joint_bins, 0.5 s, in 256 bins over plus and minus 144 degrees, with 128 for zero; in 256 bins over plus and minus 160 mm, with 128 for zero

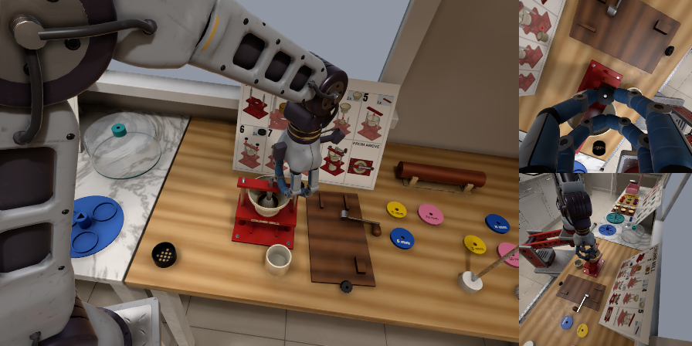R joints 64 15 109 0 55 107, 514 -436 190, 0 0 -100, -99 -16 0, 19, tips 18 -17 146, 18 18 147, -18 4 141, -18 -5 141. Torso joints 345. Base. Camera 126 -239 708, 63 -20 -75, -23 -97 7

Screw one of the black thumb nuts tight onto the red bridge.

127 129 127 128 129 158 8 128 128 128 128 128 128 128 128 128 128 128 128 128 128 128 128
